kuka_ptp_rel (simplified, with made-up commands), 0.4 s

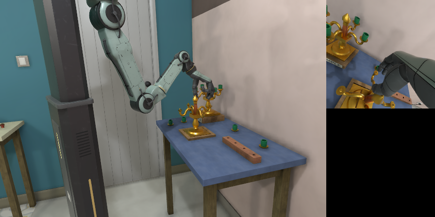R joints -2 14 118 -19 -99 23, 609 -31 224, 0 0 -100, 87 -50 0, 46, tips 23 25 149, 30 91 150, 8 91 150, -13 48 79. Torso joints 724. Base. Camera -295 -857 470, 58 78 -25, 80 -60 -5

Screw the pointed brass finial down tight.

PTP_REL {A1 3.18, A2 -0.58, A3 0.78, A4 2.58, A5 0.84, A6 -3.21}
GRIP(45.3)
SET_thumb({thumb_x -3.1, thumb_y -1.0, thumb_z -0.7})
